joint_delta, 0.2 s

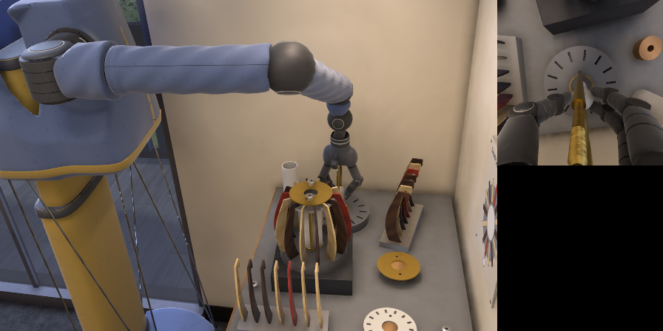R joints 91 3 -120 84 -60 4 9, 748 127 113, 0 0 -100, -96 29 0, 30, tips 0 -25 176, 15 27 178, -15 27 178. Torso joints 887. Base. Camera 760 -1311 1071, -18 84 -51, 98 16 -10

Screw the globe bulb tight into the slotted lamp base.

R481508530494470483640485t500510497i500491497m500491497 B500500500
